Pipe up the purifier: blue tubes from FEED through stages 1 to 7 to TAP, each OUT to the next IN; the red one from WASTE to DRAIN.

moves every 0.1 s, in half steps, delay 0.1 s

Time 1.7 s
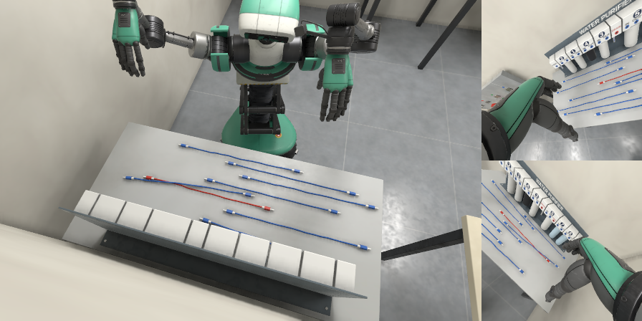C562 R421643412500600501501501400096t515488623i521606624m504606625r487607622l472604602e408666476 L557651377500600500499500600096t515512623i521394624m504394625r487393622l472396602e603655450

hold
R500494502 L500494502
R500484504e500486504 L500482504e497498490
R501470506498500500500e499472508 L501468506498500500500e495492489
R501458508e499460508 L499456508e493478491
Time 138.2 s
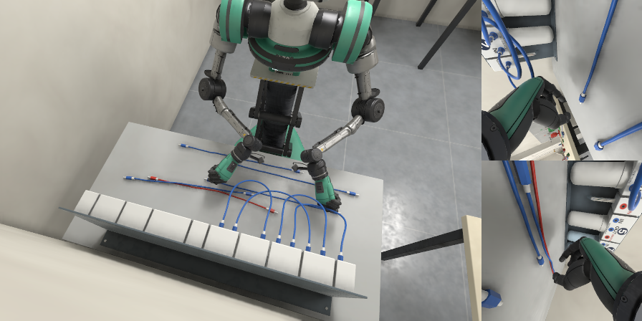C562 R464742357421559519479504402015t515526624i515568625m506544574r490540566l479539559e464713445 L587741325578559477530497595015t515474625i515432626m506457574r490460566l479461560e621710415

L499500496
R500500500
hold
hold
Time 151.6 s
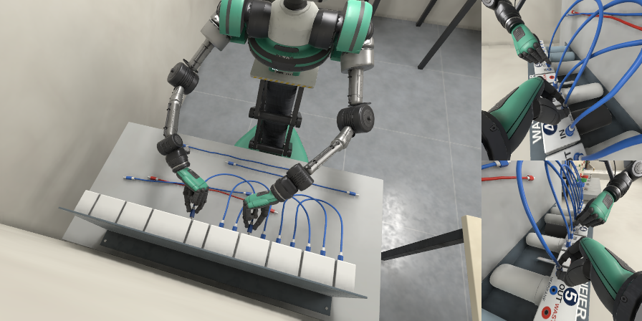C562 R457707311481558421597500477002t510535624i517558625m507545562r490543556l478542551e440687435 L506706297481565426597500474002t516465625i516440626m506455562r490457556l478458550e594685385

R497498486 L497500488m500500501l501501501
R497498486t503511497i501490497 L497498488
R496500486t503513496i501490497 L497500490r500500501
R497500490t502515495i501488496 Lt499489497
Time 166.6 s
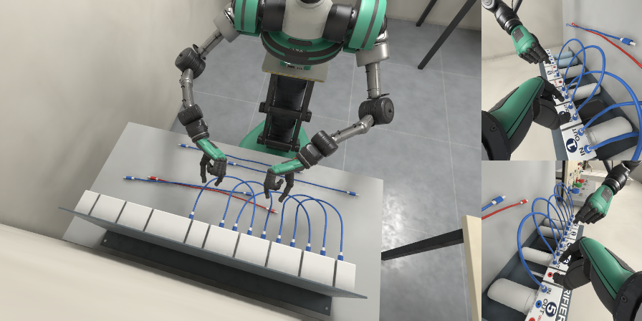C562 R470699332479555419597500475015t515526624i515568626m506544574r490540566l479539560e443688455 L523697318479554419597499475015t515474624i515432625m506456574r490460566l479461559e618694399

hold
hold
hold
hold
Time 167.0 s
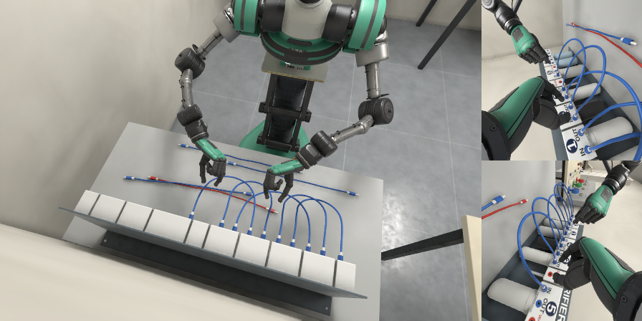C562 R471697333479554419597500475015t515526624i515568626m506544574r490540566l479539560e443688455 L524696319479554419597500475015t515474624i515432625m506456574r490460566l479461559e619694399

hold
hold
R509498502502502500500 L511498501502498500500
R517498502504504499500 L523500500504496499500
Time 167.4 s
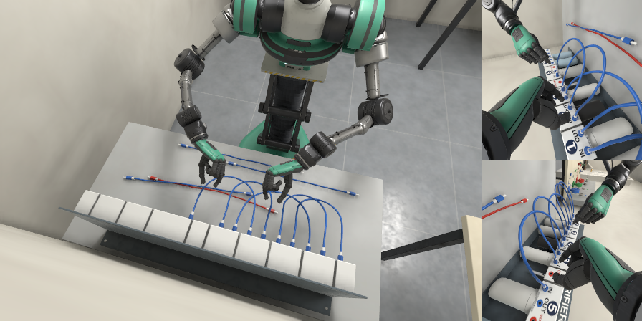C562 R471698332479555419597500474015t515526624i515568626m506544574r490540566l479539560e443688455 L524697318479555419597500475015t515474624i515432625m506456574r490460566l479461559e619694399

R528500503506508498500 L537502499506492498500
R536502503508510498500 L551504499508490500500
R549502504511514495500 L568506499512486499500
R558504508513518495500 L581508502514482498500
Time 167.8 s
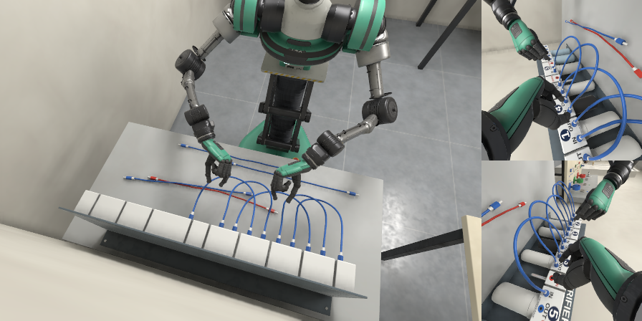C562 R478699333474560424595500468015t515526624i515568626m506544574r490540566l479539560e445688453 L534698318485559421598500482015t515474624i515432625m506456574r490460566l479461559e625694401

R560508517514522497500 L593512507514478498500
R556512527512526497500 L601518513514474497500
R547518539510530498500 L601522523512470497500
R536524551508534498500 L595526533508466498500
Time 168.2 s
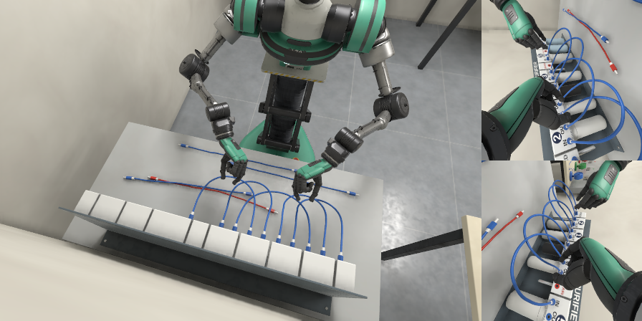C562 R488702338463566435587501451015t515526624i515568626m506544574r490540566l479539560e449692451 L554701321500566425600500499015t515474624i515432625m506456574r490460566l479461559e637694407

R522530562504536499500 L592532544503464497500
R510534572500538500500 L588534552501462498500
R502536578499540502500 L587536556500462498500e556512572
R500538579499540502500 L583538557497460497500e550512574
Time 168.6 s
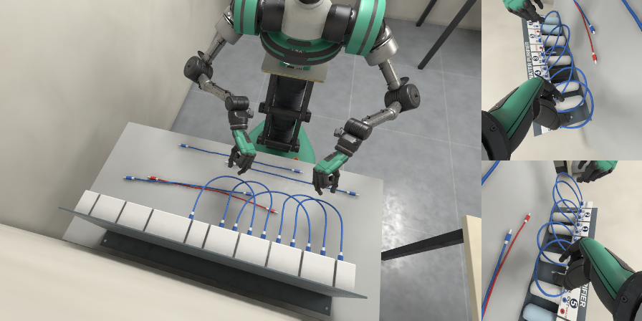C562 R491708353448567447572501430015t515526624i515568626m506544574r490540566l479539560e451699458 L573708331519567429597499525015t515474624i515432625m506456574r490460566l479461559e651696420

R498540573499540504500 L580542554497460497500e539512571
R496544565499540504500 L572544547497460497500
R496544555499542504500 L565544537497460497500
R495544545501542504500 L556544527497458495500
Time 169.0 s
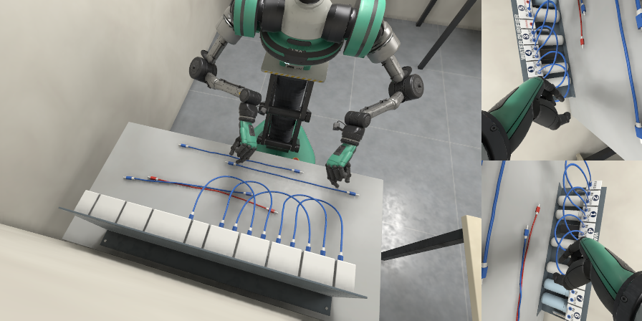C562 R490716367434565463550501413015t515526624i515568626m506544574r490540566l479539560e455706465 L589716341539565435587499550015t515474624i515432625m506456574r490460566l479461559e657699434

R496546532501540506500 L546544517499458494500
R495548522501540506500 L536548511499458494500
R493550514501542506500 L530550505499460494500
R492548510501542504500 L527548499499460494500
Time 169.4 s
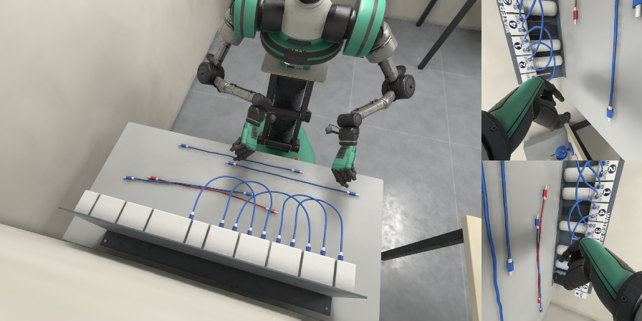C562 R488726373424563484523503403015t515526624i515568626m506544574r490540566l479539560e464712465 L598726344558563448569497572015t515474624i515432625m506456574r490460566l479461559e652706439

R494548508501540504500 L526546495499460496500
R494548508501540504500 L524546496499460496500
R494546508501538506500 L524544496499462496500
R493540506501532504500 L522540498499466494500
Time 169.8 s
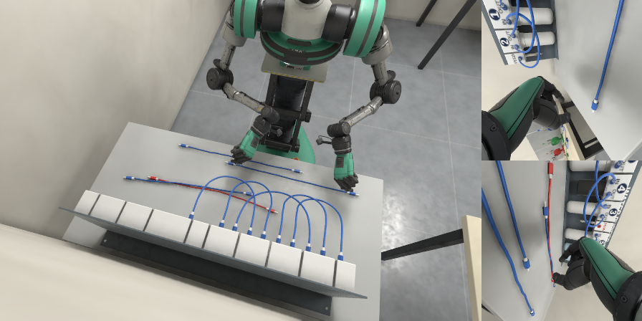C562 R487736376420560506495503400015t515526624i515568626m506544574r490540566l479539560e473716461 L604735344571561466546496589015t515474624i515432625m506456574r490460566l479461559e643712439

R493532506500526502500 L518530497497474497500
R493526504500522502500 L514524498497480497500
R497518503500516502500 L510518499500484498500
R499512502500510502500 L506512500500488498500
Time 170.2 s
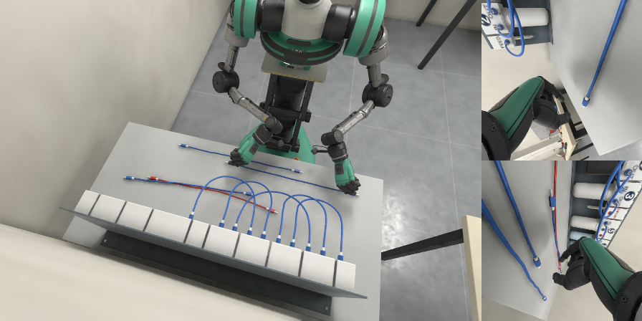C562 R486741377422559520478503403015t515526624i515568626m506544574r490540566l479539560e479717459 L608741344578559478530497595015t515474624i515432625m506456574r490460566l479461559e637715438

hold
R500502500500502500500 L500502500
R500500500
hold
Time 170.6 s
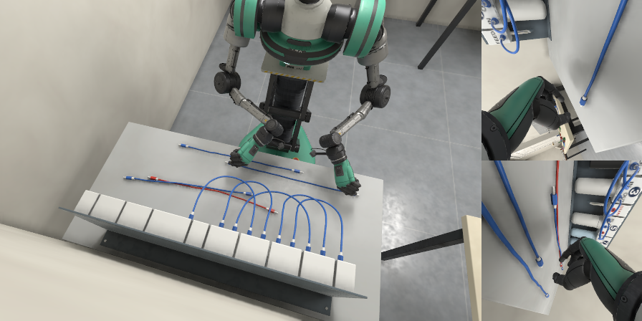C562 R485742378422559521476503403015t515526624i515568626m506544574r490540566l479539560e479717459 L608741344578558478529497596015t515474624i515432625m506456574r490460566l479461559e636716438

hold
R500510500 L500508500
R500520502 L500520500
R503536503e499502504 L499536502500502500500
R505544503 L499544502
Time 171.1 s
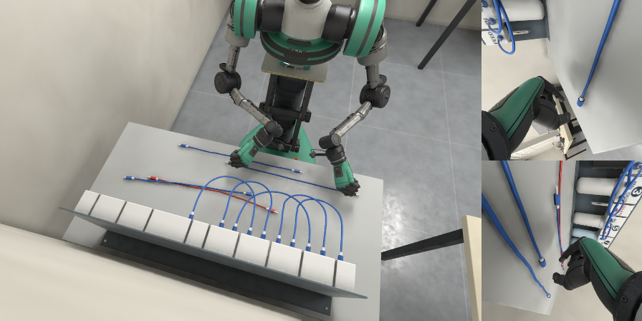C562 R486746378422559521476503403015t515526624i515568626m506544574r490540566l479539560e480717459 L608745344578558478529497596015t515474624i515432625m506456574r490460566l479461559e636716439

R504544501 L498544500
R502536501500498500500 L498538500
R502528501 L498528500
R500520502 L500520502
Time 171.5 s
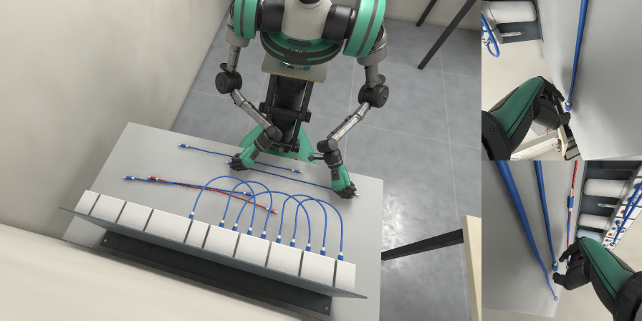C562 R486754378421558521477504403015t515526624i515568626m506544574r490540566l479539560e481718460 L608753344578558478530497595015t515474624i515432625m506456574r490460566l479461559e635717440

R500512500 L500512500
R500508500 L500508500
L500508500
L500506500502502501500i500499500
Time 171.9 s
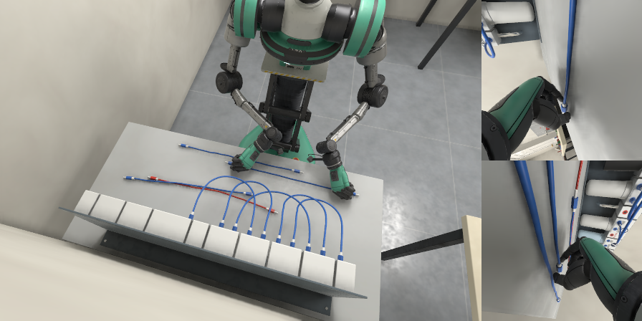C562 R486755378421558520477503403015t515526624i515568625m506544574r490540566l479539560e481718460 L608754344578558477530498595015t515474624i515433625m506456574r490460566l479461559e634717440

hold
Li501499501
hold
Li501498501
Ri501500500
hold
Rt501503500i501497500 Lt500498500i501502500
Rt501505500i501495500 Lt500496500i501505500
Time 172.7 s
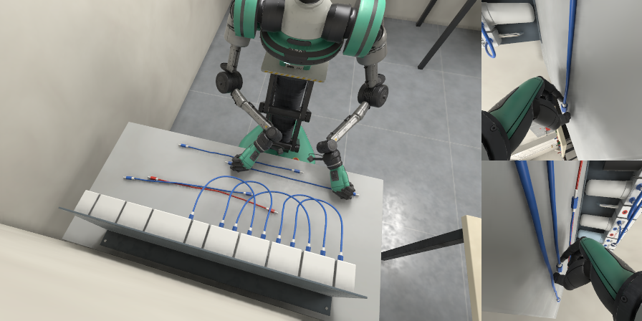C562 R486755378421558520477503403013t515527624i515567626m506544574r490540566l479539560e481718460 L608754344578559477530498595014t515473624i515433625m506456574r490460566l479461559e635717440

Lt500496500
R498506500t500504500i501493500 Lt500496500i501506500
Rt500504500i501493500 Lt500496500i501507499
Rt500504500i501492499 Li501508499
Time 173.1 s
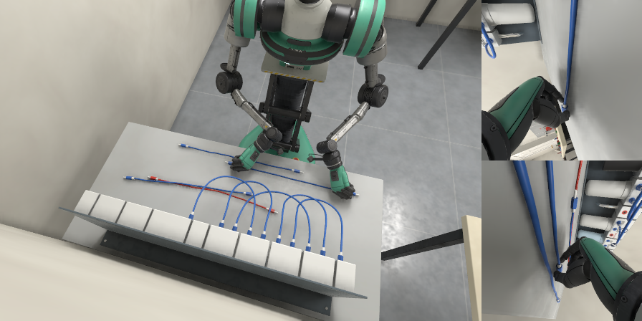C562 R486755378421558520477502403008t515532624i515565627m506543574r490540566l479539560e481718460 L607754344578559476531498595008t515469624i515435626m506456574r490460566l479461559e635717440

Rt500504500i501490499 Lt500496500i501508499
Rt500504500i502490499 Lt500496500i501508499
Rt500504500i502489499 L503508503t500496500i501509499
Rt500502499i501491497 Lt500501500i502510499
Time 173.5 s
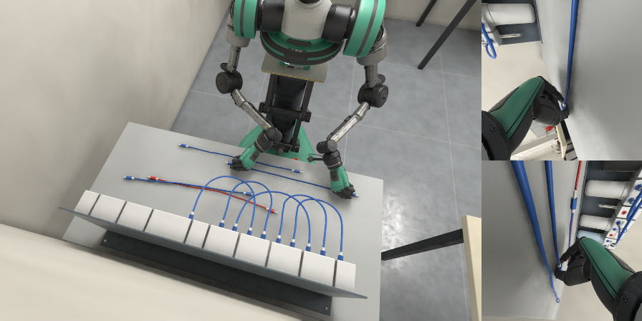C562 R486755378421558520477502403003t515535625i515563628m506544574r490540566l479539560e481718460 L607754344577559476531498595004t515465625i515437627m506456574r490460566l479461559e635717440

Rt501507497i503486495m500500499r500500498l500500498 Lt500496499i501510497
Rt501512495i503481493m500500497r500500497l501500497 Lt501491497i503515495m500500497r500500497l500500498
Rt501514495i503480493r500500497 Lt501485495i503518493
Rm500500497r500500497l501501497 Lm500500497r500500497l501500497
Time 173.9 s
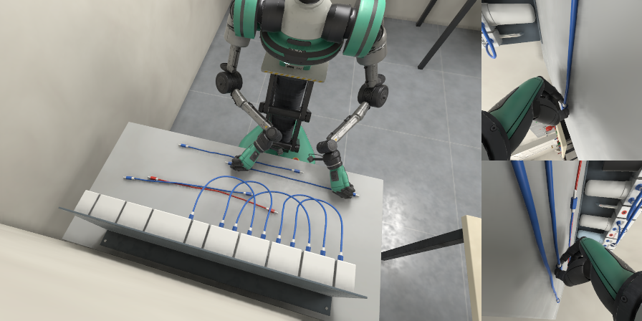C562 R486755378421558520477502403001t515536624i515562626m506544572r490540563l479539557e481718460 L607754344578559476531498595002t515465624i515439626m507456572r490460564l479461558e635717440

Rm500500497r500500497 Lt501486495m500500497r500500497
Rm500500497r500500497l500500498 Lm500500497r500500497l501500498
Rm500500497r500500497l500500498 Lm500500497r500500497l500500498
Rt501515495i504478492m500500497l500500498 Lt502484494i504521492m500500497r500500497l500500498
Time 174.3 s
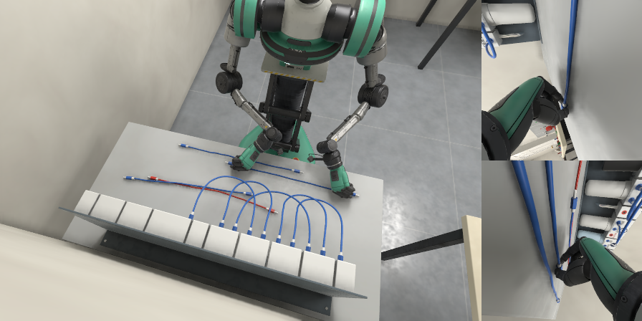C562 R486755378421558520477502403001t515536624i515561626m506544568r490540560l479540554e481718460 L607754344578559476531498595002t515464624i515439626m507456569r490460561l479461555e635717440

R499498504t503524490i506470487m500500497r500501498l500501498 L502500501t503475489i505529487m500500497l500500498
R501488504t503525489i506468486m500500497r500501498l500501498 L502490501t504474489i506530486m500500497r500499497l500499498
R500474500502498500500t503526488m500500497 L499476502502502500500t503474489i505530486m500500497l500499498
R501460498500494498500t500520492i504478491r500501498 L496462501500506500500t502477490i504526488m500500497
